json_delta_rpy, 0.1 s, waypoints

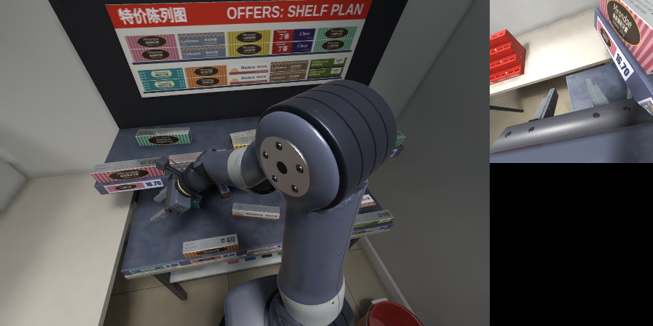R 362 334 268, 0 77 -64, 100 0 -1, 57. Base. Head -10 46. Camera 20 140 766, 69 -12 -72, -17 -99 0

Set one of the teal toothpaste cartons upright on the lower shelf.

{"arm": {"position": {"x": 0.1, "y": -0.2, "z": -38.3}, "rotation": {"roll": -0.2, "pitch": 0.0, "yaw": 0.2}}, "head": {"pan": 0.4, "tilt": 0.0}}
